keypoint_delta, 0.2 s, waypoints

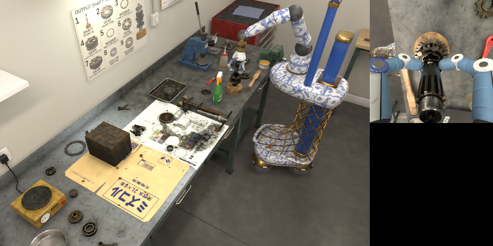R 366 1093 1790, -8 99 -14, -50 8 86, 30, tips 0 -24 132, 19 11 133, -20 12 131. Base. Camera 1248, 1 66 75, 100 -1 0

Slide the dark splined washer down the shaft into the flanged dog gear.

R493504489507506536522500511t500503498i497498499m504498498
